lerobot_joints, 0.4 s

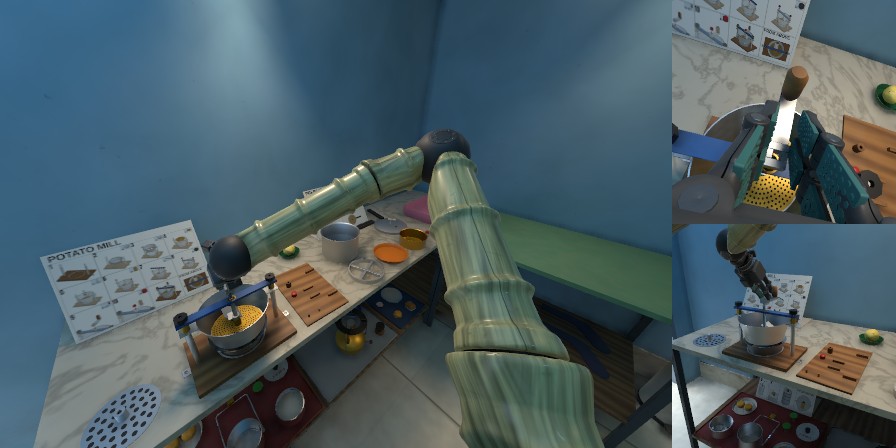R joints 126 35 59 126 58 60 93, 723 -32 253, 71 12 -69, 17 -99 0, 21. Torso joints 575. Camera 129 -48 674, 77 -46 -45, -51 -86 0
{"j1.pos": 125.8, "j2.pos": 34.9, "j3.pos": 59.1, "j4.pos": 126.1, "j5.pos": 58.4, "j6.pos": 59.9, "j7.pos": 93.5, "grip.pos": 19, "t1.pos": 575.2}

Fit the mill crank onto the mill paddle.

{"j1.pos": 125.0, "j2.pos": 34.7, "j3.pos": 58.7, "j4.pos": 126.3, "j5.pos": 56.9, "j6.pos": 59.9, "j7.pos": 94.4, "grip.pos": 0, "t1.pos": 575.3}
